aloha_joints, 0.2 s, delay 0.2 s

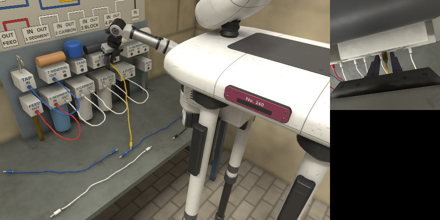R joints 52 98 -72 84 81 -87 34, 885 -94 338, 45 -1 -89, -2 -100 0, 28. Torso joints 616. Base. Camera -154 637 855, 54 -63 -55, -74 -67 3
[0.905, 1.713, -1.254, 1.472, 1.419, -1.511, 0.589, 0.26, 0.616, 0.000, 0.000, 0.000]

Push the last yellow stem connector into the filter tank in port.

[0.989, 1.722, -1.186, 1.579, 1.523, -1.553, 0.466, 0.26, 0.615, 0.000, 0.000, 0.000]
